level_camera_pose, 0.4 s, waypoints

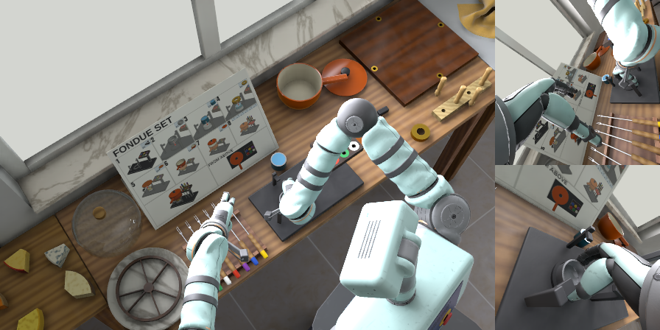R 50 1521 631, 1 100 -1, -6 1 100, 54, tips 13 5 105, 17 71 105, 4 71 105. L -107 1315 496, 3 98 20, -14 20 -97, 81, tips 13 10 103, 18 -89 104, 3 -90 105. Base. Camera 1558, -4 90 44, 100 5 0
R513880408501600499494501600054t500500500i500500500m500500500 L473829374503598520486520403081t500500500i500500500m500500500 B500500500

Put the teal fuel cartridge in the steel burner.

R513880408501600499494501600063t500497500i501506500m500505500 B500501500
